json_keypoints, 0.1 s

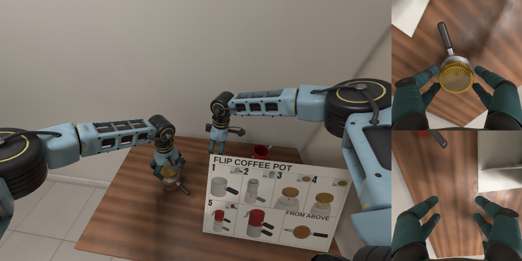R 534 -210 151, 0 0 -100, -88 48 0, 65, tips 19 -40 131, 19 41 131, -19 40 131, -19 -40 131. L 500 0 119, 0 0 -100, -27 96 0, 62, tips 18 39 131, 19 -39 130, -19 -39 131, -19 39 131. Base. Camera 136 -21 664, 70 -17 -69, -23 -97 0
{"right": {"points": [533.9, -209.6, 271.0, 571.2, -229.9, 151.1, 496.8, -189.4, 151.0], "thumb": [19.1, -40.4, 131.2], "index": [18.6, 40.5, 130.9], "middle": [-18.6, 40.4, 130.8], "ring": [-18.6, -40.4, 130.7]}, "left": {"points": [500.1, -0.6, 239.4, 488.6, 39.2, 119.5, 510.8, -39.8, 119.3], "thumb": [18.4, 39.1, 130.5], "index": [18.6, -39.2, 130.5], "middle": [-18.6, -39.4, 130.7], "ring": [-18.6, 39.1, 130.8]}, "base": [0.0, 0.0, 0.000]}

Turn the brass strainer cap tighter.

{"right": {"points": [533.8, -209.3, 271.1, 571.0, -229.7, 151.2, 496.9, -189.4, 151.0], "middle": [-18.6, 40.8, 130.7], "ring": [-18.6, -40.7, 130.7]}, "left": {"points": [499.5, -1.0, 239.7, 489.6, 33.2, 119.8, 508.6, -34.7, 119.6], "thumb": [18.3, 33.1, 130.5], "index": [18.6, -33.2, 130.5], "middle": [-18.6, -34.4, 130.7], "ring": [-18.6, 34.1, 130.8]}, "base": [0.2, 0.1, 0.000]}
